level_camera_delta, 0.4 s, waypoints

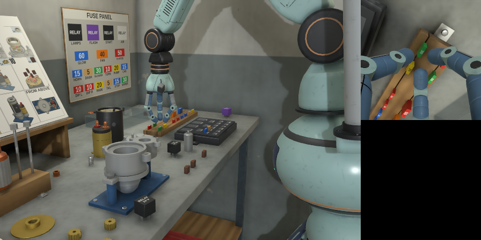R -66 267 1041, -1 100 1, -91 -1 41, 19, tips 0 -18 147, 15 9 146, -15 9 146. Base. Camera 329, 0 26 97, 100 0 0

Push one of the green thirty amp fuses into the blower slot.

R497504500500500501501t500501500i500500500m500500500
